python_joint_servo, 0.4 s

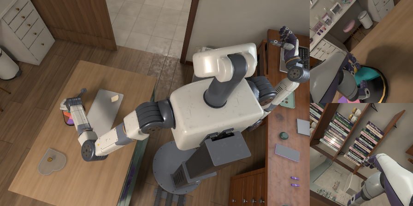R joints -5 15 75 137 77 -67 65, 347 -491 468, 87 48 9, 48 -88 3, 96, tips 15 -12 123, 21 106 124, 4 106 125, -13 107 122, -28 104 102. L joints -6 50 8 77 25 -52 44, 447 648 19, 1 0 -100, -67 -75 -1, 19, tips 17 -23 107, 17 -69 108, 6 -45 63, -10 -42 56, -22 -42 51. Torso joints 853. Base. Camera -196 283 1164, 43 -12 -90, -26 -97 1
right.servo_j([-0.096, 0.254, 1.317, 2.388, 1.337, -1.166, 1.129])
right.gripper.move(0.096)
right.move_thumb(0.015, -0.012, 0.123)
right.move_index(0.021, 0.106, 0.124)
right.move_middle(0.004, 0.106, 0.125)
right.move_ring(-0.013, 0.107, 0.122)
right.move_little(-0.028, 0.104, 0.102)
left.servo_j([-0.112, 0.867, 0.131, 1.351, 0.445, -0.902, 0.774])
left.gripper.move(0.019)
left.move_thumb(0.017, -0.023, 0.107)
left.move_index(0.017, -0.069, 0.108)
left.move_middle(0.006, -0.045, 0.063)
left.move_ring(-0.010, -0.042, 0.056)
left.move_little(-0.022, -0.042, 0.051)
torso.move(0.853)
base.move(0.000, 0.000, 0.000)

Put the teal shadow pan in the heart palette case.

left.servo_j([-0.115, 0.867, 0.130, 1.340, 0.454, -0.886, 0.761])
left.gripper.move(0.004)
left.move_thumb(0.017, -0.028, 0.105)
left.move_index(0.018, -0.063, 0.106)
